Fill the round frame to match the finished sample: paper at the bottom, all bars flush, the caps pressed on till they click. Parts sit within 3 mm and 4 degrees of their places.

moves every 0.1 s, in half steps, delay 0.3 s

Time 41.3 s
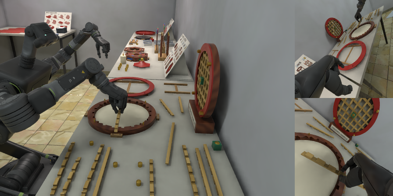C525 R473612470505600499600495496002t515534624i517555626m506545563r490542556l478542551e408581400 L427596628513598488427518566041t515492624i515415626m506456574r490460566l479461560e349604648

R486550563t502512497r500501499
R493552526
R497538508e508512507
R498518501
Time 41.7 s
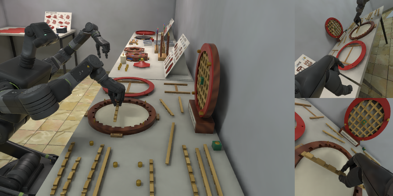C525 R470618487505600500600495497002t515533624i517555626m506545563r490542556l478542551e417580412 L427596628513598488427518566041t515492624i515415626m506456574r490460566l479461560e349604648

hold
hold
hold
hold
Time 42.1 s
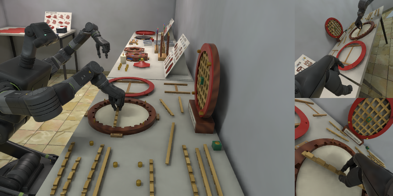C525 R470623488505600500600495497002t515534625i517555626m506545563r490543556l478542551e418582413 L427596628513598488427518566041t515492624i515415626m506456574r490460566l479461560e349604648

R499496498499500498500
Rt503512497i501488496l501499501
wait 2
Rl501499501
Rt500511496
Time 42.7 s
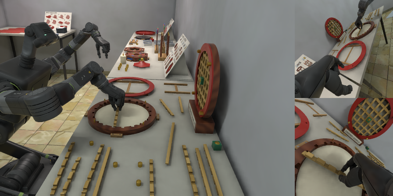C525 R470623488506600500600494497002t516534625i516556626m506545563r490543556l479541551e418582413 L427596628513598488427518566041t515492624i515415626m506456574r490460566l479461560e349604648

hold
hold
hold
hold
